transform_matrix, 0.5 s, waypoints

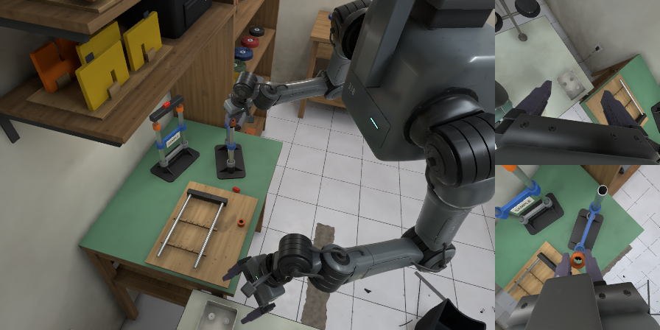R 342 -408 301, 16 -30 -94, -88 -47 0, 28. L 410 269 313, 54 1 -84, 31 -93 19, 94. Base. Camera 473 563 1088, -14 -67 -73, -99 15 5
right matrix: 0.444 -0.881 0.161 0.342 -0.828 -0.473 -0.302 -0.408 0.342 0.000 -0.940 0.301; gripper: 0.028
left matrix: 0.782 0.314 0.538 0.410 0.369 -0.929 0.006 0.269 0.502 0.194 -0.843 0.313; gripper: 0.094
base: 0.000 0.000 0.000

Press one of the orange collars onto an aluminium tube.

right matrix: 0.446 -0.881 0.155 0.342 -0.830 -0.473 -0.296 -0.407 0.334 0.003 -0.942 0.285; gripper: 0.000
